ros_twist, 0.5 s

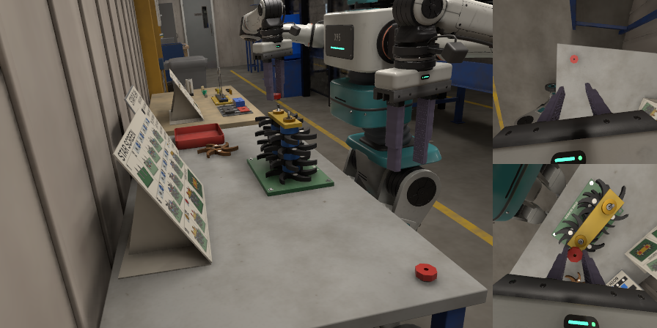R 341 -43 1040, 0 -1 -100, 87 50 -1, 34. L 261 565 1012, 0 -1 -100, 97 24 -1, 52. Base. Camera 657 1160 1272, -16 -92 -35, -98 20 -8

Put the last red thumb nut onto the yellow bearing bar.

right_twist: {linear: {x: -0.002, y: 0.046, z: 0.000}, angular: {x: 0.00, y: 0.00, z: 0.00}}
right_gripper: {position: 0.024}
left_twist: {linear: {x: -0.019, y: 0.113, z: -0.200}, angular: {x: 0.00, y: 0.00, z: 0.15}}
left_gripper: {position: 0.052}
cmd_vel: {linear: {x: 0.000, y: 0.000}, angular: {z: 0.000}}
